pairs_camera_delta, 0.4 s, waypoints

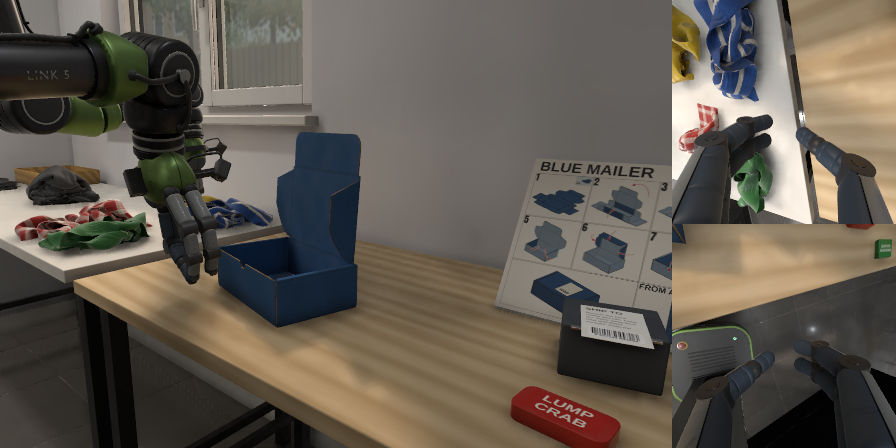R -171 53 576, 33 94 -8, 57 -27 -78, 20, tips 0 -19 146, 12 18 147, -12 18 147. L -353 -76 1172, -15 80 59, 49 57 -65, 25, tips 0 22 146, 12 -21 147, -12 -21 147. Base. Camera 330, 1 -98 -21

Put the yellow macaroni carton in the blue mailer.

R: position x=+0 y=+21 z=+5 grip=-1 thumb thumb_x=+0 thumb_y=-1 thumb_z=+0 index index_x=+0 index_y=+0 index_z=+0 middle middle_x=+0 middle_y=+0 middle_z=+0 | L: position x=+1 y=+20 z=+4 rotation rx=+0.0 ry=+0.0 rz=-0.1 grip=+1 thumb thumb_x=+0 thumb_y=+0 thumb_z=+0 index index_x=+0 index_y=+0 index_z=+0 middle middle_x=+0 middle_y=+0 middle_z=+0
